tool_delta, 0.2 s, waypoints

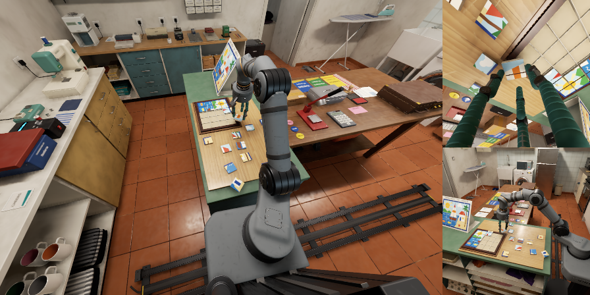R 110 570 690, 3 99 17, -99 5 -12, 57. Base. Head -10 52. Camera 647, 0 79 61, 100 0 0

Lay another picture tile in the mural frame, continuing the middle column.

R455544503497493472495 B500500500 E496499
